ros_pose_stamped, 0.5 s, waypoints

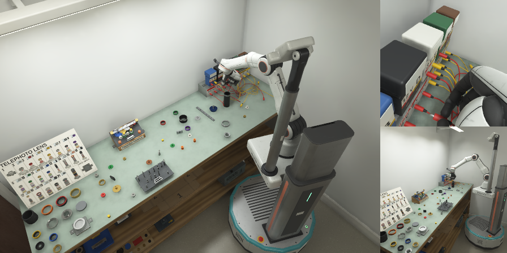R 746 127 924, 22 23 -95, 38 -91 -14, 0, tips 25 54 154, 26 80 156, 9 64 88, -14 61 79, -31 60 72. Base. Camera -741 688 2110, 69 -11 -72, -23 -97 -7
pose: {position: {x: 0.7459, y: 0.1274, z: 0.9244}, orientation: {x: -0.969, y: -0.185, z: -0.131, w: 0.095}}
gripper: {position: 0.0000}
thumb: {thumb_x: 0.0249, thumb_y: 0.0540, thumb_z: 0.1539}
index: {index_x: 0.0263, index_y: 0.0796, index_z: 0.1559}
middle: {middle_x: 0.0092, middle_y: 0.0642, middle_z: 0.0884}
ring: {ring_x: -0.0144, ring_y: 0.0614, ring_z: 0.0790}
little: {little_x: -0.0313, little_y: 0.0599, little_z: 0.0719}
base: {forward: 0.0000, left: 0.0000, turn_left: 0.000}

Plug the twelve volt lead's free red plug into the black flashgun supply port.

pose: {position: {x: 0.7779, y: 0.1453, z: 0.9273}, orientation: {x: -0.976, y: -0.154, z: -0.121, w: 0.091}}
thumb: {thumb_x: 0.0259, thumb_y: 0.0610, thumb_z: 0.1508}
index: {index_x: 0.0272, index_y: 0.0736, index_z: 0.1529}
middle: {middle_x: 0.0092, middle_y: 0.0642, middle_z: 0.0894}
ring: {ring_x: -0.0146, ring_y: 0.0618, ring_z: 0.0785}
little: {little_x: -0.0308, little_y: 0.0599, little_z: 0.0719}
